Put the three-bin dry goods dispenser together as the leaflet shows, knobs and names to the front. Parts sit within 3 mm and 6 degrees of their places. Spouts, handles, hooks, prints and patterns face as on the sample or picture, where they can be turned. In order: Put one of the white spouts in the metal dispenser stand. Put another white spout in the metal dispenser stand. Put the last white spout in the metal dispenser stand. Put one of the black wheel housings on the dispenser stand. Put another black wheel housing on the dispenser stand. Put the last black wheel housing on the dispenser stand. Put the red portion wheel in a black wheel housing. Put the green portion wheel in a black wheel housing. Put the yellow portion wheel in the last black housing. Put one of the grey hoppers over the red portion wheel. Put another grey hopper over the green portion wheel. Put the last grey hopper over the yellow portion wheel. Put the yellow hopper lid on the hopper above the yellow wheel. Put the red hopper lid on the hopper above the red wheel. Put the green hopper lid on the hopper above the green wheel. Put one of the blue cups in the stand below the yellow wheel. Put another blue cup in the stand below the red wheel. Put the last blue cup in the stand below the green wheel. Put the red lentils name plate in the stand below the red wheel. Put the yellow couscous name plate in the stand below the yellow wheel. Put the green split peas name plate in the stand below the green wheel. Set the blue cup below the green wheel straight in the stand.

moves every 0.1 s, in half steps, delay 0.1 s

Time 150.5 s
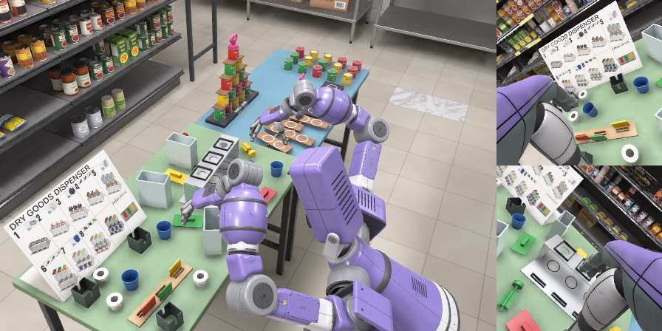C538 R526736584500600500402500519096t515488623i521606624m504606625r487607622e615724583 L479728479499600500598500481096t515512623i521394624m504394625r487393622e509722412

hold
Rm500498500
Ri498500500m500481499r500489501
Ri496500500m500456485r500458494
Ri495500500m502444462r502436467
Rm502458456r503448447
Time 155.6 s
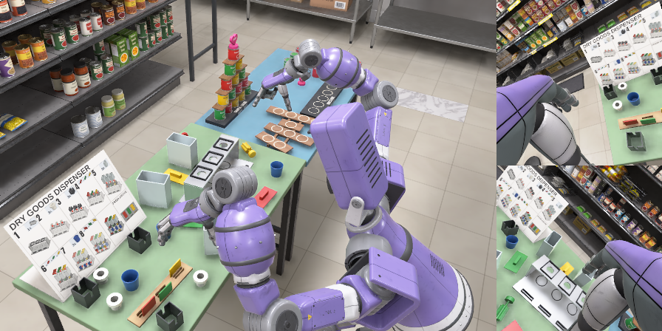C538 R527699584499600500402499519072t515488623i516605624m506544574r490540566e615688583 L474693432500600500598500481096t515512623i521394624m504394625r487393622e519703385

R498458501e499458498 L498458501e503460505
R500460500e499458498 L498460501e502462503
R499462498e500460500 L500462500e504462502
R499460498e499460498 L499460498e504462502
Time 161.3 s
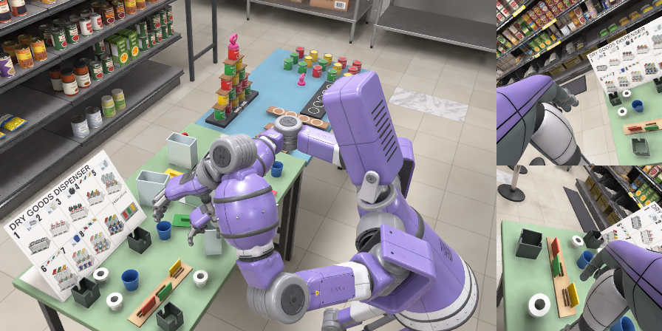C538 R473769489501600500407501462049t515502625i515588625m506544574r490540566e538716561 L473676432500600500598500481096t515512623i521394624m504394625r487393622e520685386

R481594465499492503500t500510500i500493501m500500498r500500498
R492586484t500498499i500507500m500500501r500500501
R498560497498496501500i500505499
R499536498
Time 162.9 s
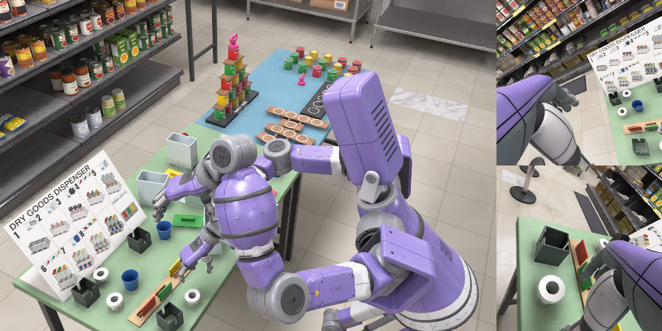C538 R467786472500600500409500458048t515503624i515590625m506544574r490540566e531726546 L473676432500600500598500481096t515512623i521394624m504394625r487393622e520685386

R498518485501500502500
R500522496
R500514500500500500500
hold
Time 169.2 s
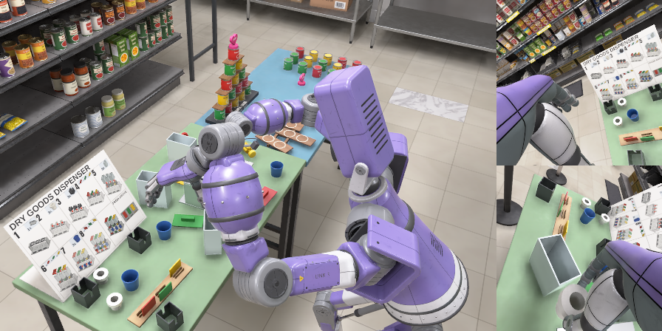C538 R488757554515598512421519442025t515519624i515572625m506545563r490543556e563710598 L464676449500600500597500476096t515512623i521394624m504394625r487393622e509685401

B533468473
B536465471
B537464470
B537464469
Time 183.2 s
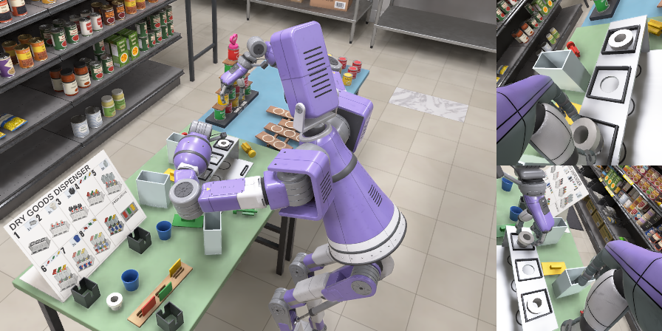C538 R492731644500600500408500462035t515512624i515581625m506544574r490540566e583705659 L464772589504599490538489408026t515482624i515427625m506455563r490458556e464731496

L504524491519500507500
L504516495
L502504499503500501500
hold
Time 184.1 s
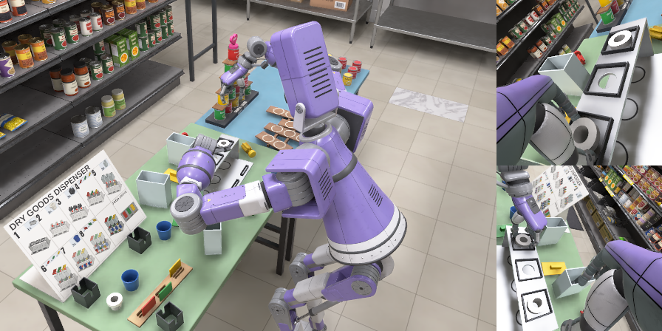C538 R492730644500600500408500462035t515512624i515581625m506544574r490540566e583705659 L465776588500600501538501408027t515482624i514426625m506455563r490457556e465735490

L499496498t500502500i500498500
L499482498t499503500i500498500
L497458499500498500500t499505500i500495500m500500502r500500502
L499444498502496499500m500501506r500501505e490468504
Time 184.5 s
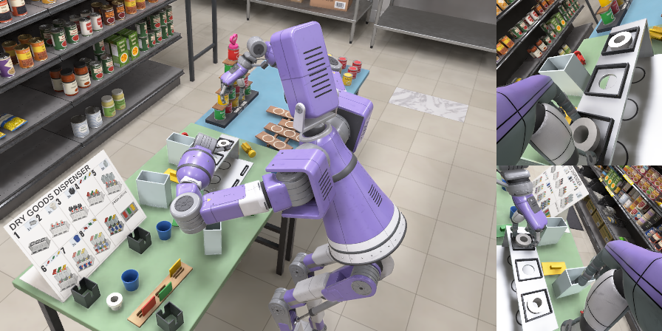C538 R492731644500600500408500462035t515512624i515581625m506544574r490540566e583705659 L465771587500600500539500408032t515485624i514423625m506455563r490458556e465733491

L496450490501494497500t500502500m500502507r500502507
L488464477500492496500m500501507r500502506
L476480454501490494500m500500505r500501505
L465494428504488495500m500499504
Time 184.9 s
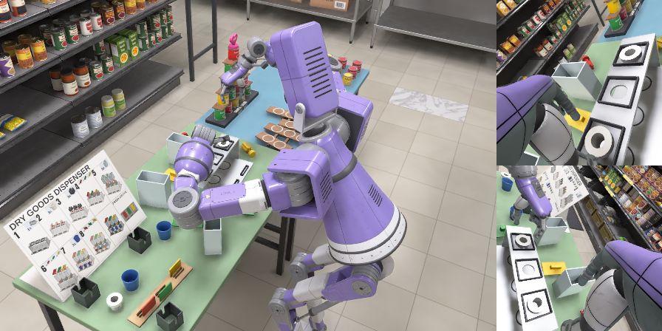C538 R492731644500600499408500462035t515512624i515581625m506544574r490540566e583705659 L462763582503600501544500410034t515487624i514419625m506457572r490460564e464728485

L454506404503486493500r500500502
L448514389503484493500e530488389
L446518386503484493500e539482389
L446522386503484493500r500500501e546482396
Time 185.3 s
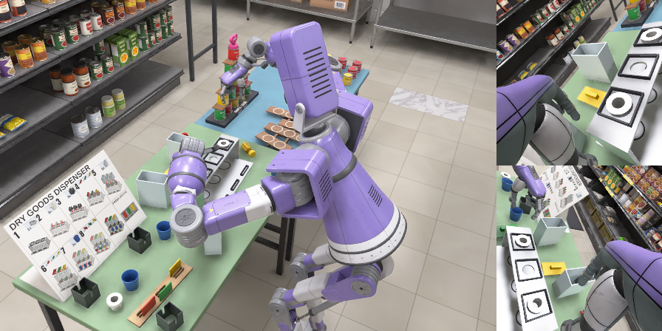C538 R492730644500600499408500462035t515512624i515581625m506544574r490540566e583705659 L452765559507600505555500416035t515487624i514419625m506456574r490460565e471726462

L446524386503484493500e551480405
L445522388503484493500
L443522385504484495500
L443524382506484494500
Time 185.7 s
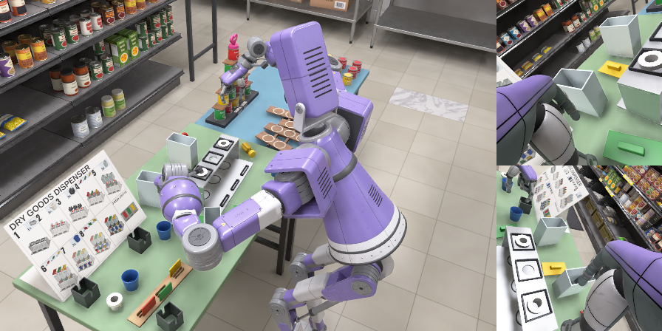C538 R492731644500600499408500462035t515512624i515581625m506544574r490540566e583705659 L440770534511599509565500424035t515487624i514419625m506456574r490460566e483721443

L446522386506484494500
L446522386504484495500
L446524386504486495500
L445524384506484494500
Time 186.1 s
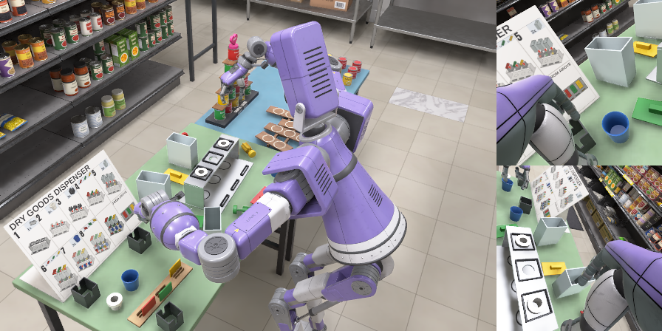C538 R492731644500600499408500462035t515512624i515581625m506544574r490540566e583705659 L428775508513598515573500432035t515487624i514419625m506456574r490460566e492716434

L447524387506484494500
L447524387504484495500
L448524389504486495500
L447524387505484497500
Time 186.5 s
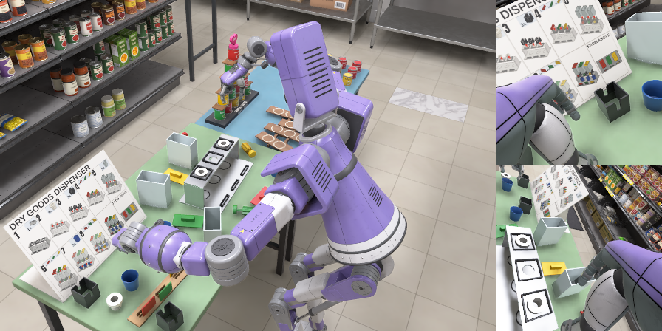C538 R492731644500600500408500462035t515512624i515581625m506544574r490540566e583705659 L416780483515597521581500442035t515487624i514419625m506456574r490460566e494716432

L452524400505486497500
L459524410505488497500
L470522436503490498500
L482520459502492499500e485510514
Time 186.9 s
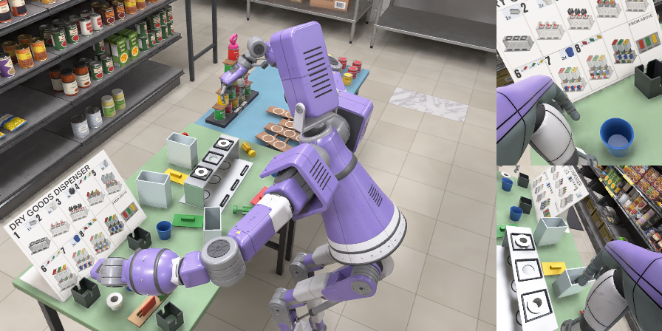C538 R492730644500600500408500462035t515512624i515581625m506544574r490540566e583705659 L408785465515595526586500449035t515487624i514419625m506456574r490460566e490721436

L490522480
L497522495500498500500
L502518499
hold
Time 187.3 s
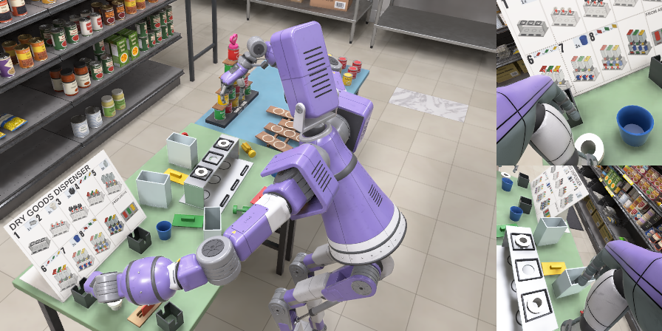C538 R492731644500600500408500462035t515512624i515581625m506544574r490540566e583705659 L406789461515595527587500451035t515487624i514419625m506456574r490460566e489722437

hold
hold
L500508500t500504500i500496500
L500520500
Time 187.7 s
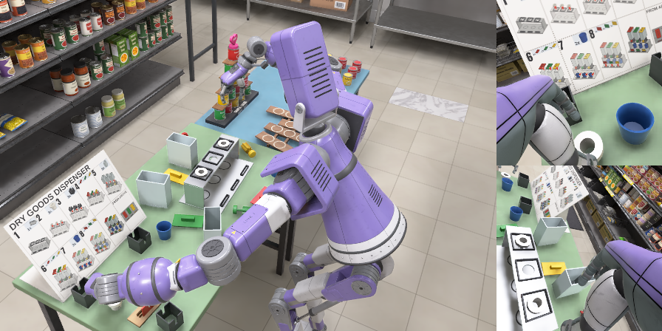C538 R492730644500600500408500462035t515512624i515581625m506544574r490540566e583705659 L406790461515595527587500451036t515488624i514419625m506456574r490460566e488722437

L500530500
L500534500
L500530500
L500524500
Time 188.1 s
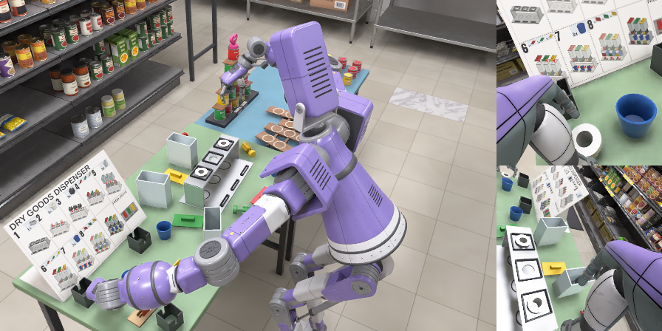C538 R492731644500600500408500462035t515512624i515581625m506544574r490540566e583705659 L406797461515595527587500451040t514491624i514415625m506456574r490460566e487726440

hold
hold
L502500499
hold
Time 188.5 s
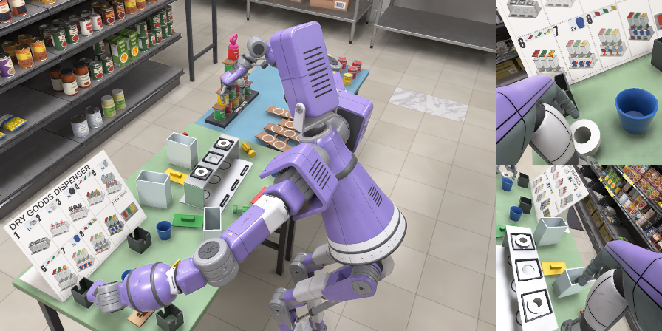C538 R492730644500600500408500462035t515512624i515581625m506544574r490540566e583705659 L406798461515595527587500451040t514491624i514415625m506456574r490460566e487727440

L500500500t501496500i501503500
Lt501494500i501505500
Lt500494500
Lt500496500i500505500
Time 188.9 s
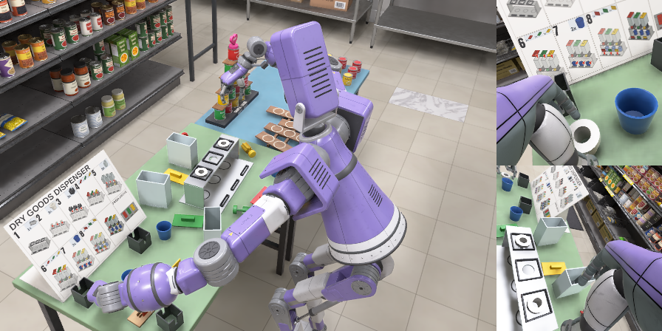C538 R492731644500600500408500462035t515512624i515581625m506544574r490540566e583705659 L406798461515595527587500451033t515486624i515420625m506456574r490460566e487727440

Lt500497500i500505500
Lt500497500i500505500
Lt500497500i500505500
Lt500496500i500505500
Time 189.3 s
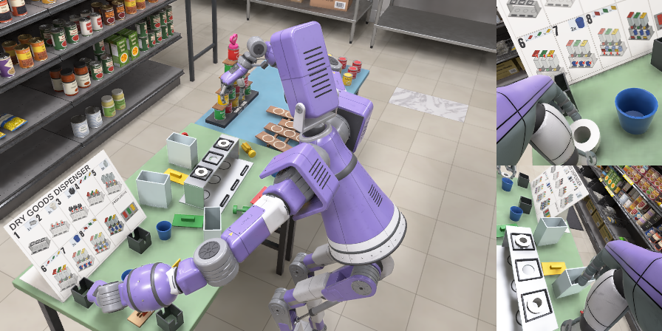C538 R492731644500600500408500462035t515512624i515581625m506544574r490540566e583705659 L406798461515595527587500451027t515483624i515425625m506456574r490460566e487727440

Lt500501500i499500500
Lt500495499i500504499r500500499
Lt501490498i501510498m500500497r500500497
Lt501485498i502514497
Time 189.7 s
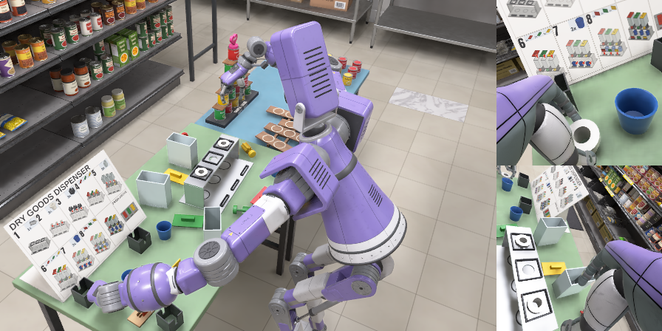C538 R492731644500600500408500462035t515512624i515581625m506544574r490540566e583705659 L406798461515595527587500451025t515481624i515427625m506456572r490460564e487727440

Lm500500497r500500497
L500492500t501486498i502514497m500500497r500500497
L500478500m500500497
L500458500500502500500m500500497r500500497
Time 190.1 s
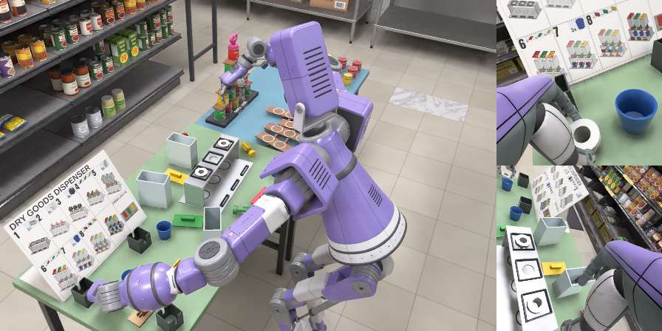C538 R492731644500600500408500462035t515512624i515581625m506544574r490540566e583705659 L406796461515595527587500451025t515481624i516427625m506456569r490460561e487726439

L498442501499504498500m500500497r500499497
L499428503499506498500
L504420510499508498500m500500497r500499497
L518422529498510497500
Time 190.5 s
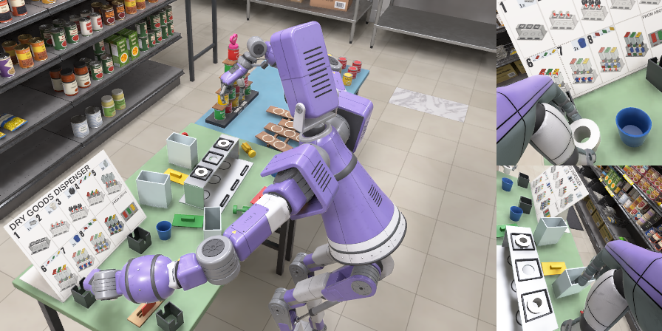C538 R492731644500600500408500462035t515512624i515581625m506544574r490540566e583705659 L407781462517595526585499447025t515481624i516427625m506456566r490459558e489720436

L530430552498512497500m500500497r500499498
L541434574498514497500
L550440589498514497500
L556446595498512497500m500499499r500499499
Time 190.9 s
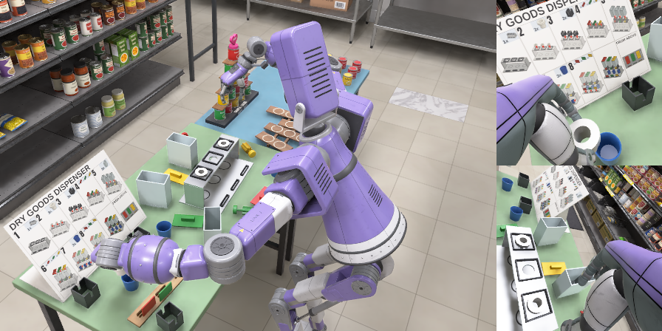C538 R492731644500600500408500462035t515512624i515581625m506544574r490540566e583705659 L417765480522595521579495439025t515481624i516427625m506456563r490458556e494714432

L557452596499512498500
L558456601499512498500
L558462601500512496500
L556466602500514496500
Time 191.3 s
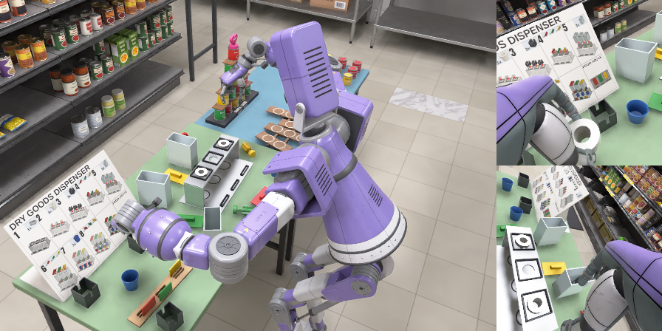C538 R492731644500600500408500462035t515512624i515581625m506544574r490540566e583705659 L430756502526595518573493432025t515481624i516427625m506455562r490457555e494712432

L557468603498512497500
L556472606498512497500e462510530
L556474609498512497500e456508539
L553480608498512497500
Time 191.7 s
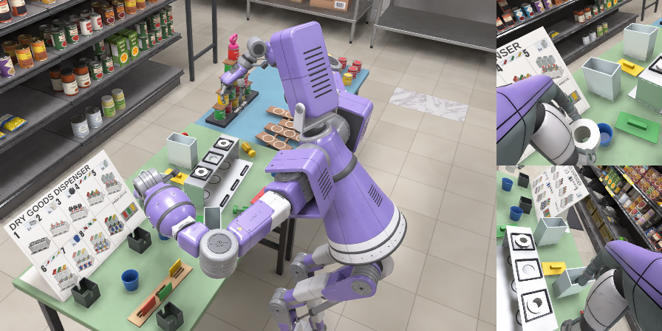C538 R492731644500600500408500462035t515512624i515581625m506544574r490540566e583705659 L441751522528595514567490426025t515481624i516427625m506455562r490457555e486714438

L553486613500514496500
L549492609501512497500
L548496611499512498500
L547504614498512497500
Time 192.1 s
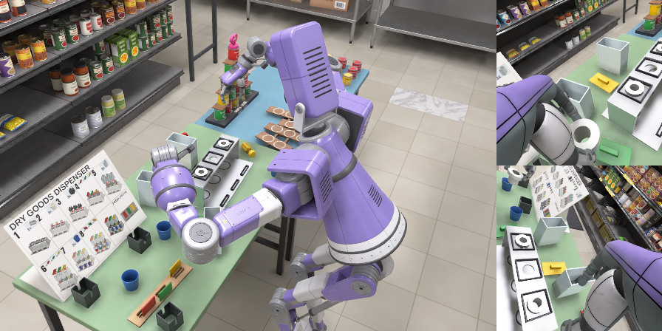C538 R492730644500600500408500462035t515512624i515581625m506544574r490540566e583705659 L453749550532594509558488419025t515481624i516427625m506455562r490457555e474719454

L544508616498512497500e452512601
L540514614497512499500e460508602
L541518616497512499500
L538524615499512498500
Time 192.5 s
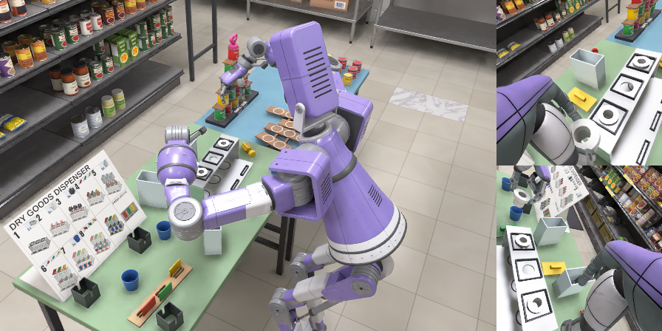C538 R492731644500600500408500462035t515512624i515581625m506544574r490540566e583705659 L461752572534594503551485415025t515481624i516427625m506455562r490457555e464722478

L537526616499512498500
L538528615499512498500
L535526610497510499500e505504610
L531524599498510501500e512502599
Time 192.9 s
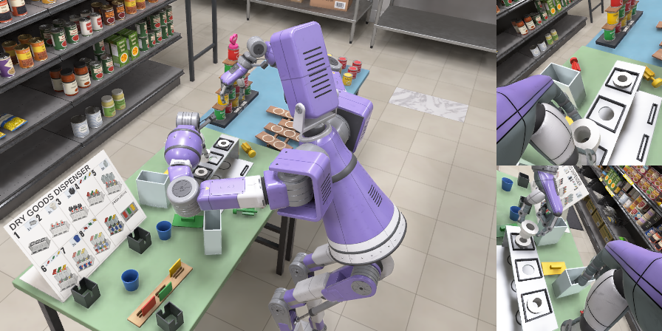C538 R492731644500600500408500462035t515512624i515581625m506544574r490540566e583705659 L469757598536593498543482411025t515481624i516427625m506455562r490457555e463724503

L526522580500508500500e516504582
L521524560500506500500e515506559
L510522536500504500500
L503522517
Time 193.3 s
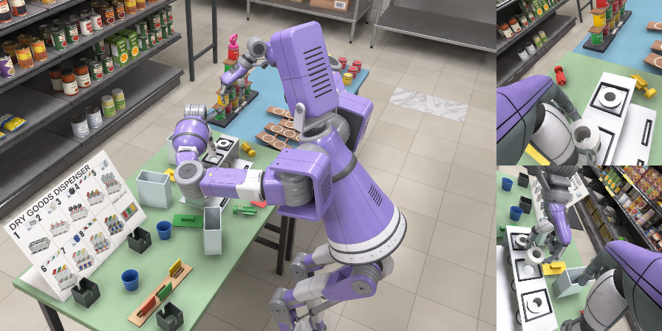C538 R492730644500600500408500462035t515512624i515581625m506544574r490540566e583705659 L473762611535593495538481409025t515481624i516427625m506455562r490457555e466725517

L499522503
L499514498
hold
L500500500500502500500
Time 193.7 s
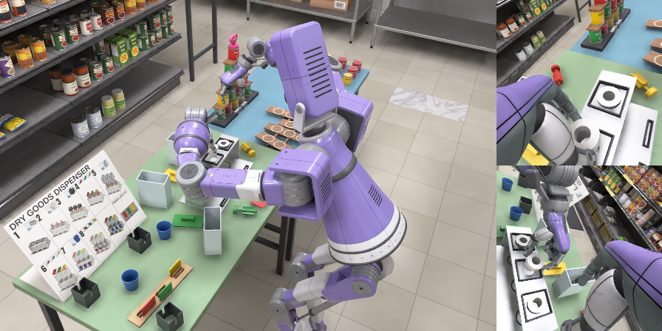C538 R492731644500600500408500462035t515512624i515581625m506544574r490540566e583705659 L473765612535593495538481409025t515481624i516427625m506455562r490457555e466727518

hold
L500500500500500500500
L500502500
L501510497498500501500
L501516497496500500500
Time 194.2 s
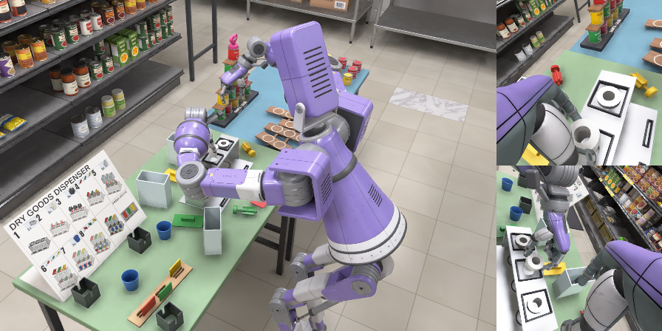C538 R492731644500600500408500462035t515512624i515581625m506544574r490540566e583705659 L473766612535593495537481409025t515481624i516427625m506455562r490457555e466727518

L502518499
L501514502
L499510503
L498506504
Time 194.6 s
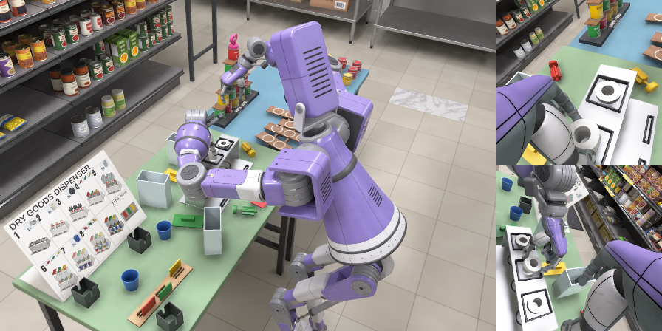C538 R492731644500600500408500462035t515512624i515581625m506544574r490540566e583705659 L473769612535593493537479410025t515481624i516427625m506455562r490457555e467729518

L498506504503500501500
L500508500506500501500
L500514493513500506500
L503518489520500509500
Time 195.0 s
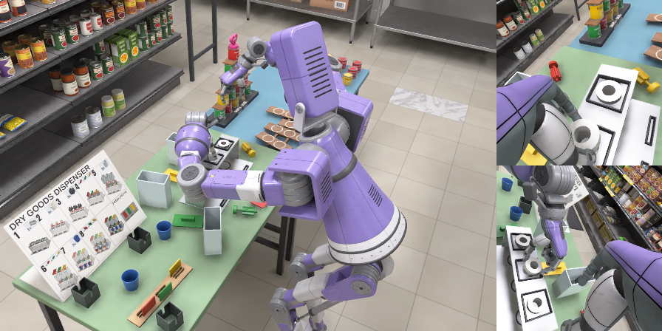C538 R492731644500600500408500462035t515512624i515581625m506544574r490540566e583705659 L473771612534594496537483409025t515481624i516427625m506455562r490457555e467731516

L504522488521500508500
L504522491518500506500
L502514496509500504500
hold
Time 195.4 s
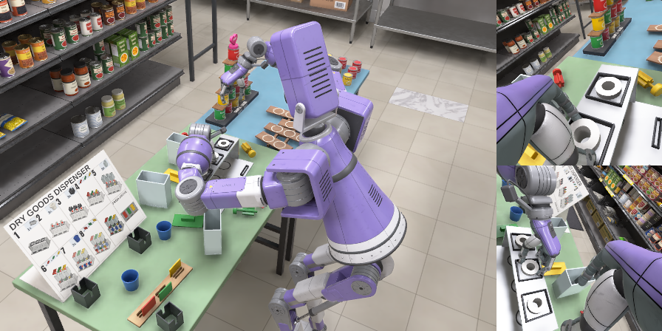C538 R492731644500600500408500462035t515512624i515581625m506544574r490540566e583705659 L474775610529595510538498408025t515481624i516427625m506455562r490457555e467736508

L500502500
hold
Lt500489498i500510498
L500504500t500496500i500504500
Lt500501500i500499500
